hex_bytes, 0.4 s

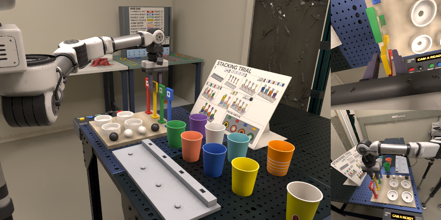R -45 327 1187, -1 100 0, -87 -1 -49, 30. Base. Camera 492, 0 35 94, 100 -1 0

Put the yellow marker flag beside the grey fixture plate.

800800800800800800FFF800800800
